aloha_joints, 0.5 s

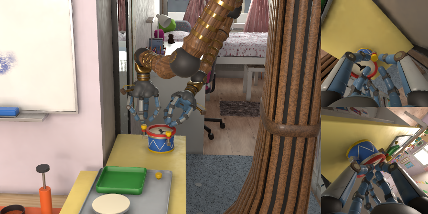R joints -93 -52 23 93 28 10 -2, 384 -120 119, 42 72 -56, 29 48 83, 11, tips 0 -15 178, 16 0 178, 0 15 179, -16 0 178. L joints 13 28 -79 80 27 -87 -118, 503 -85 148, 0 1 -100, 100 -1 -1, 41, tips 0 30 179, 30 0 179, 0 -30 179, -30 0 179. Torso joints 671. Camera 209 1738 829, 11 -94 -32, -99 -12 0
[0.232, 0.480, -1.386, 1.392, 0.466, -1.516, -2.063, 0.21, 0.000, 0.030, 0.179, 0.030, 0.000, 0.179, 0.000, -0.030, 0.179, -0.030, 0.000, 0.179, -1.626, -0.905, 0.401, 1.629, 0.497, 0.176, -0.042, 0.05, 0.000, -0.015, 0.178, 0.016, 0.000, 0.178, 0.000, 0.015, 0.179, -0.016, 0.000, 0.178, 0.671]

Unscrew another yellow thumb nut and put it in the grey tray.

[0.206, 0.472, -1.384, 1.308, 0.459, -1.436, -2.075, 0.15, 0.000, 0.023, 0.177, 0.022, 0.000, 0.176, 0.000, -0.021, 0.176, -0.022, 0.000, 0.176, -1.627, -0.904, 0.401, 1.627, 0.497, 0.177, -0.042, 0.07, 0.000, -0.019, 0.181, 0.016, 0.000, 0.178, 0.000, 0.016, 0.178, -0.016, 0.000, 0.179, 0.671]
